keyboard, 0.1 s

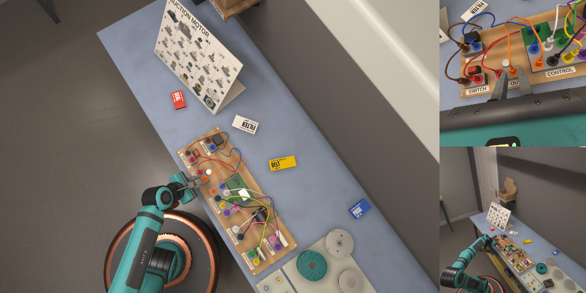R -93 1200 144, 57 74 36, 53 0 -85, 22. Base. Camera 1268, -1 97 23, 100 1 0

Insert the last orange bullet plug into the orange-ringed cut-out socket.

> a8 r21 s6 j1
